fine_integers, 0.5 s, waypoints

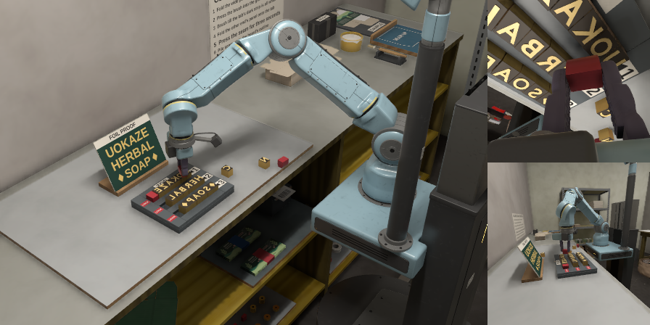R 474 407 89, -1 0 -100, 87 -49 -1, 26. Camera -496 1366 1064, 51 -64 -57, -78 -62 0
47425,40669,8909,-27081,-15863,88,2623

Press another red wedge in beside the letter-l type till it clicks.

44353,49835,8201,-22631,-21754,-34,31
